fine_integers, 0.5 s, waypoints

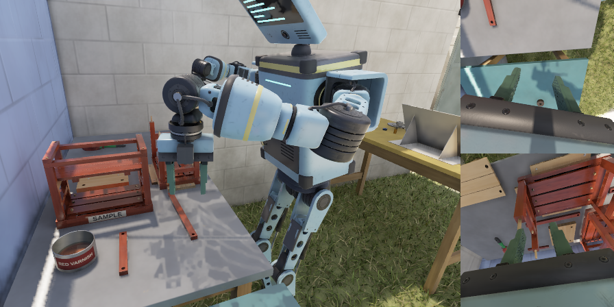R 337 -425 1106, 35 -2 -94, 3 100 -1, 42. L 531 343 1105, 0 1 -100, -95 31 0, 56. Base. Camera 657 859 1402, -37 -85 -37, -92 39 4
33732,-42491,110594,370,27798,-191,4166,53091,34266,110525,-18377,25441,104,5597,0,0,0

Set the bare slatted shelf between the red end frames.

33738,-42494,110581,363,27802,-183,4166,53081,34253,110498,-18379,25440,102,5597,-3861,-3273,-1017
